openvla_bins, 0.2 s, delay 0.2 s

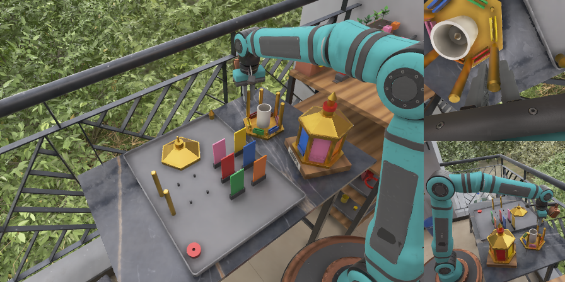R 143 -172 1046, 8 70 71, -97 21 -11, 15. Camera 1479, -8 -70 -71

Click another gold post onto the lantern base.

129 134 134 128 128 128 0
